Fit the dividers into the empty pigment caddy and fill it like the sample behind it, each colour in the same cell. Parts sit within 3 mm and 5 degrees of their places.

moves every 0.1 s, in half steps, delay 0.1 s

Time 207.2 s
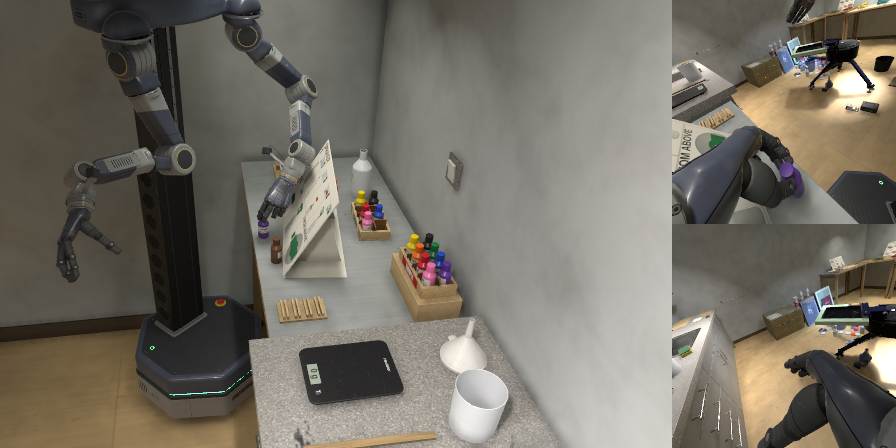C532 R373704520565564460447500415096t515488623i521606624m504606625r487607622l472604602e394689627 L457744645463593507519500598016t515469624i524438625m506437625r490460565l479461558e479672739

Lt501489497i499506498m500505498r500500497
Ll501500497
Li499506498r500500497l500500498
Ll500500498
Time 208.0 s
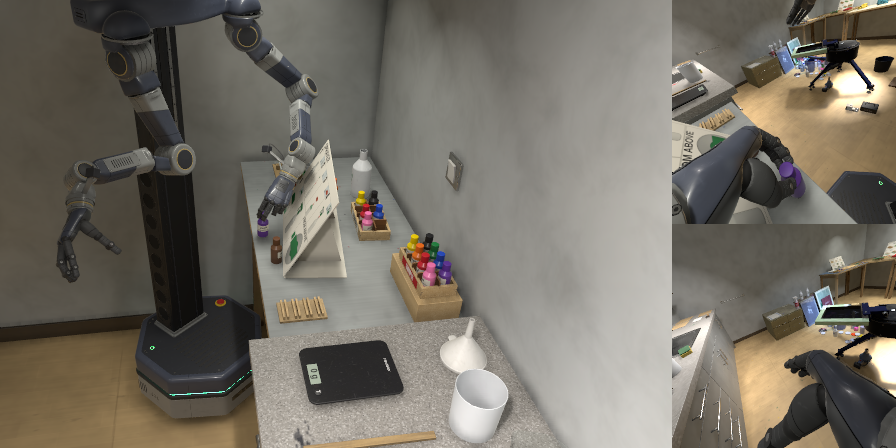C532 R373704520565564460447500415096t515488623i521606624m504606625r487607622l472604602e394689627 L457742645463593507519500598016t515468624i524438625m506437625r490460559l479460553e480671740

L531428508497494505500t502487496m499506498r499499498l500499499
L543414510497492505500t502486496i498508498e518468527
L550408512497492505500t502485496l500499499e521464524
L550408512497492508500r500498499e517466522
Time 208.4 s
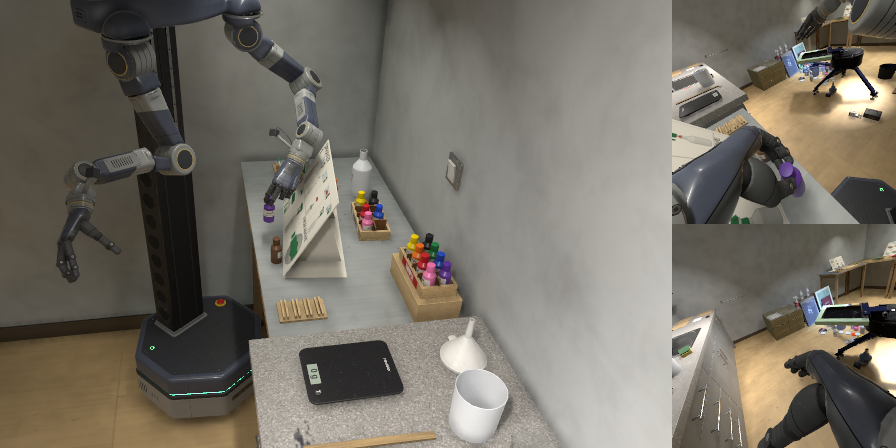C532 R373704520565564460447500415096t515488623i521606624m504606625r487607622l472604602e394689627 L464725646461592504515502599015t515468624i524438625m506438625r490459556l478459551e483665745

L552408510497490508500e514468519
L552410510497490508500e515468517
L552410510495490507500e515468514
L553410512495490507500e516466512
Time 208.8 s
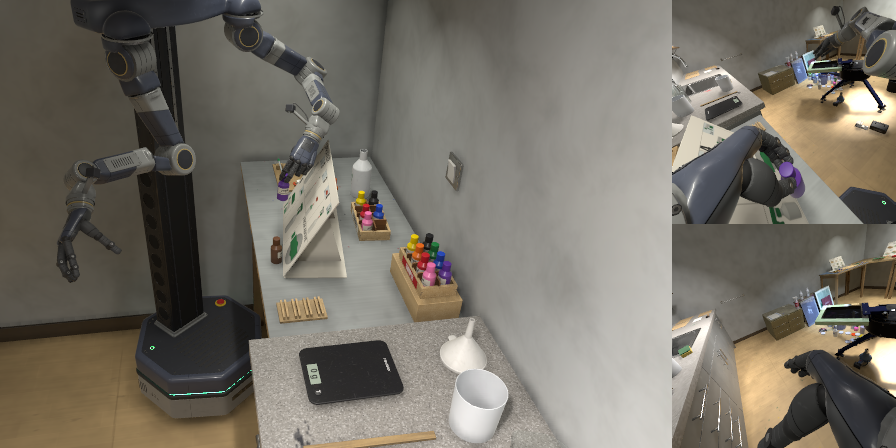C532 R373704521565564460447500415096t515488623i521606624m504606625r487607622l472604602e394689627 L475705648456590499508505600015t515468625i524438626m506438625r490457556l478458551e487658750

L555412511497490508500e516466510
L557414511497490508500e515468505
L563418511497488505500e515468505
L569424512497484505500e515468505
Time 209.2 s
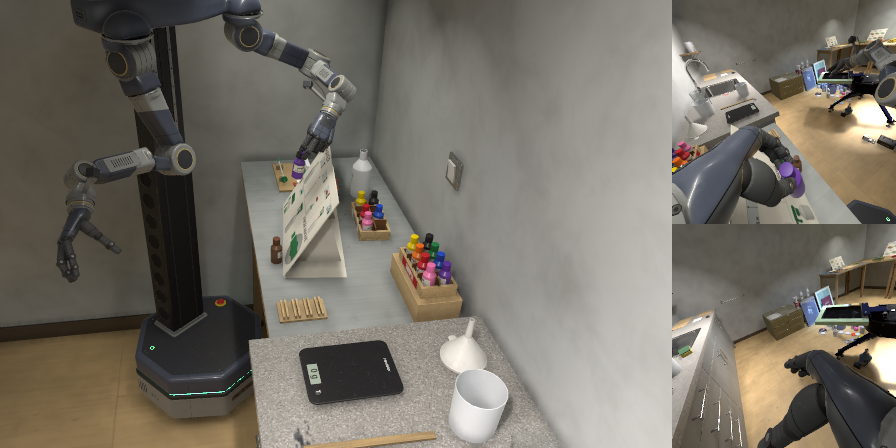C532 R373704521565564460447500415096t515488623i521606624m504606625r487607622l472604602e394688627 L488686650451587492499509600015t515468625i524438626m506438625r490457556l478458551e490651753

L576432511497482505500e516470500
L584444511495480504500e513476497
L590466509496476501500e510482496
L592490507497474500500e508492493
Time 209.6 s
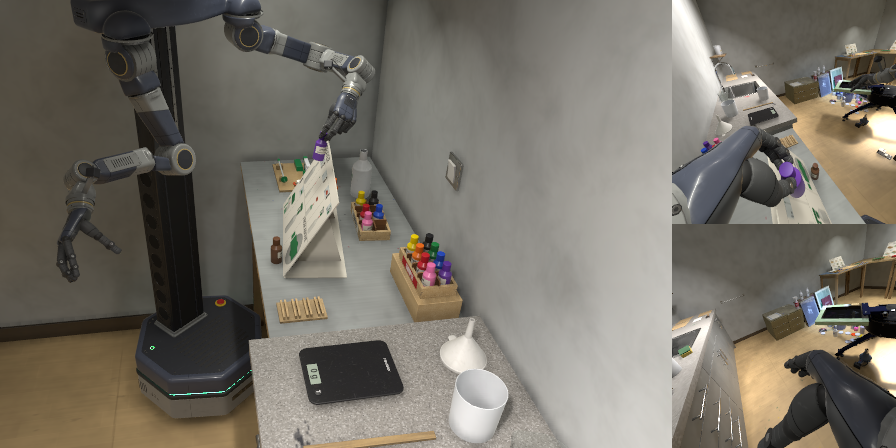C532 R373704521565564460447500415096t515488623i521606624m504606625r487607622l472604602e394689627 L502672651450585485488511599015t515468625i524438626m506438625r490457556l478458551e493644753

L590518506499472498500e505502490
L586542504502470496500e502510490
L581558504502470493500e501518486
L575566503502470493500e498522486
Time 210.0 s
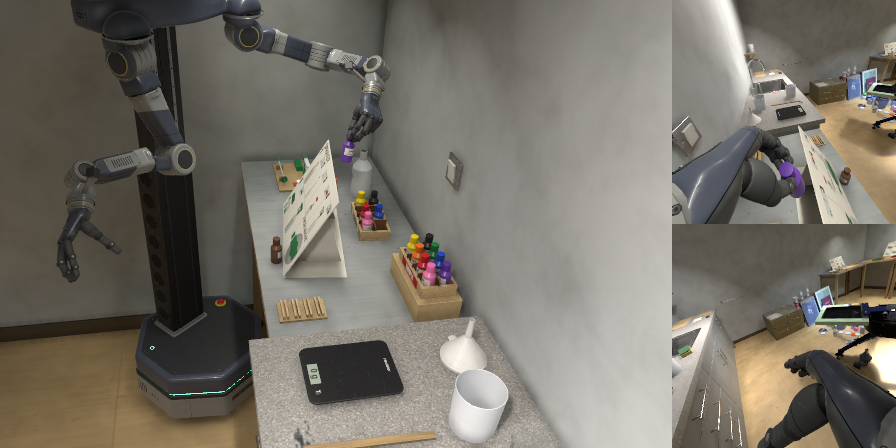C532 R373704521565564460447500415096t515488623i521606624m504606625r487607622l472604602e394689627 L525674652455585473466512593015t515468625i524438626m506438625r490457556l478458551e494644752

L569574503503470495500e498520486
L562580504506470495500
L555584505509468495500
L545590506512468495500
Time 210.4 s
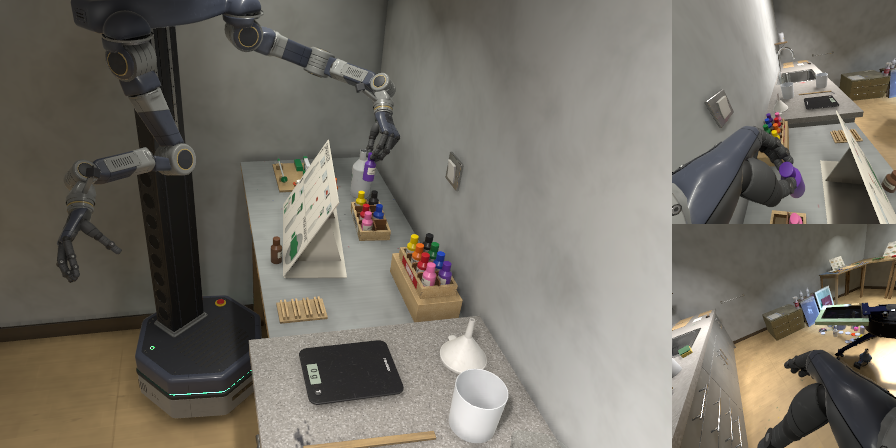C532 R373704521565564460447500415096t515488623i521606624m504606625r487607622l472604602e394689627 L542690653465587466446511584015t515468625i524438626m506438625r490457556l478458551e493649749

L536594508513468497500e497518484
L528596507513468497500e500514484
L521596508513470497500e500516482
L517590507511474498500
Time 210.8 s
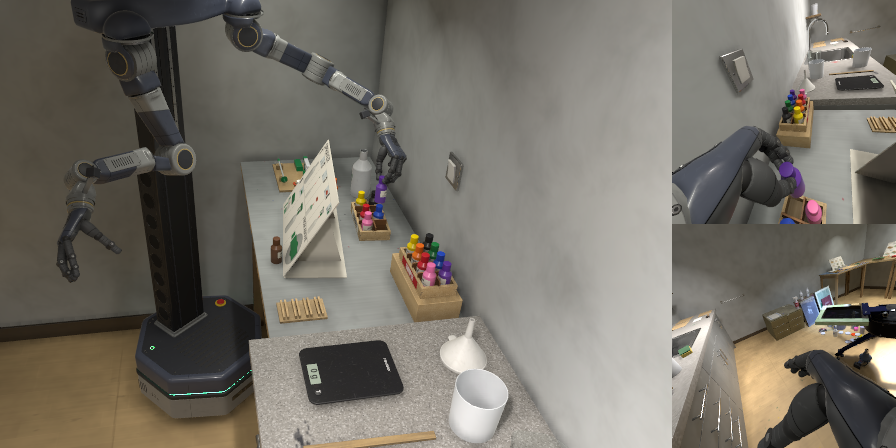C532 R373704521565564460447500415096t515488623i521606624m504606625r487607622l472604602e394689627 L551711654475591467428505569015t515468625i524438626m506438625r490457556l478458551e492653745

L510572505509482498500
L503546503504490499500
L498526501
L498512501
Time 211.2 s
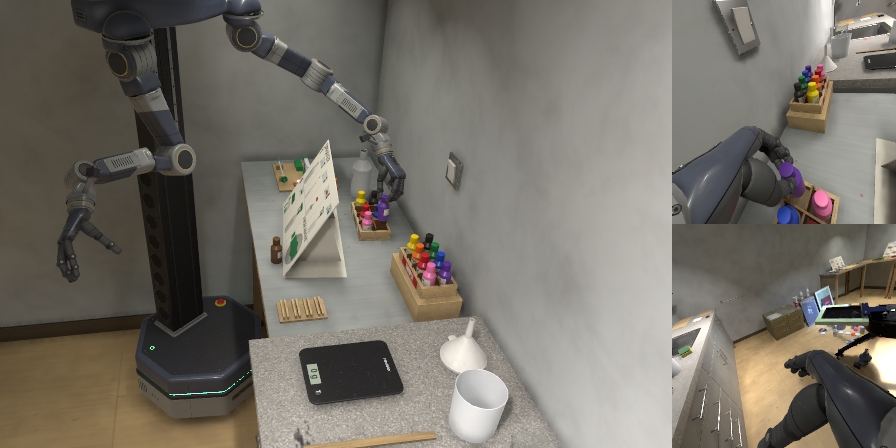C532 R373704521565564460447500415096t515488623i521606624m504606625r487607622l472604602e394689627 L554727655480593469419502559015t515468625i524438626m506438625r490457556l478458551e492658741

L497504500
L497500500502500499500
hold
Lt501486496i498509497m500507497
